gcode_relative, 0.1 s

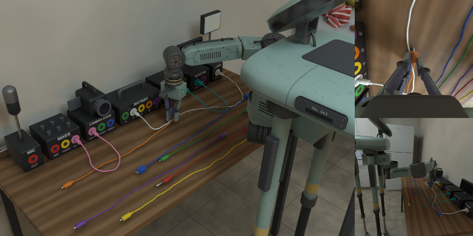R 636 15 45, 0 1 -100, -96 -27 0, 13. Base. Camera -337 893 905, 61 -57 -55, -68 -74 0

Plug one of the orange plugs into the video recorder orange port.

G91 G1 X1.4 Y-5.9 Z8.3 A-0.3 B0.3 C4.2 S0.2
